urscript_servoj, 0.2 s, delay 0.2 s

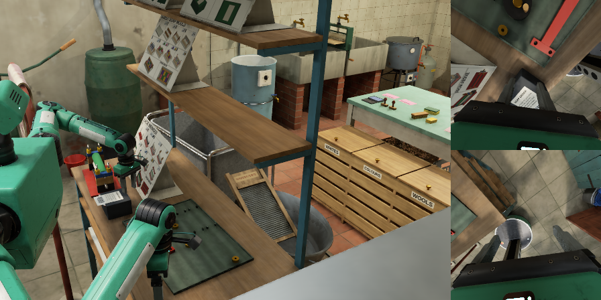R joints 72 53 -53 116 -90 115 -120, 505 -279 1185, 0 0 -100, 0 -100 0, 110. L joints 91 109 -108 133 79 -79 -13, 293 502 1006, -1 0 -100, -61 -79 1, 44. Torso joints 745. Base. Camera 621 -1097 1957, 5 90 -44, 100 -5 0
servoj([1.2641, 0.9223, -0.9290, 2.0227, -1.5699, 2.0042, -2.1006]) # right
rq_move(0) # right
servoj([1.5881, 1.9028, -1.8803, 2.3126, 1.3704, -1.3718, -0.2267]) # left
rq_move(154) # left
set_torso([0.745])
set_base([0.000, 0.000, 0.0000])

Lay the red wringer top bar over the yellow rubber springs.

servoj([1.2618, 0.9236, -0.9293, 2.0239, -1.5714, 2.0018, -2.1013]) # right
servoj([1.5464, 1.6059, -1.9763, 2.3440, 1.2700, -1.2720, -0.0796]) # left
set_torso([0.746])
